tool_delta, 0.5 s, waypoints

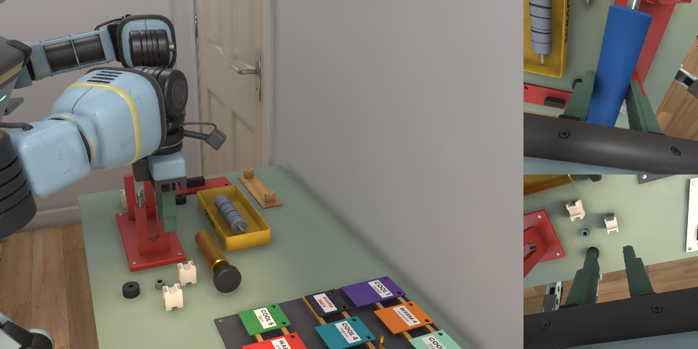R -152 409 738, 0 100 0, 36 0 -93, 29. L -210 396 1000, 1 100 1, -93 1 -36, 35. Base. Camera 1381, 0 41 91, 100 0 0

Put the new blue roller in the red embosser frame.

R500500500 L519542535499500500494 B500500500
